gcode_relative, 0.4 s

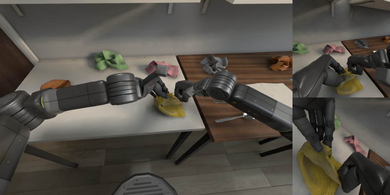R 493 -188 18, -1 18 -98, 95 31 5, 0, tips 21 44 80, 18 45 124, 6 44 74, -10 41 66, -22 38 60. L 454 -115 110, -5 -64 -77, -100 9 0, 2, tips 15 -36 125, 22 -52 126, 4 -54 125, -12 -45 121, -28 -49 110. Base. Head -5 42. Camera 162 -9 469, 61 -6 -79, -9 -100 1

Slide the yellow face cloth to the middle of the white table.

T1 G91 G1 X0.0 Y0.7 Z-0.6
T2 G91 G1 X-2.6 Y23.1 Z-0.4 A-6.0 B0.7 C1.3 S0.0
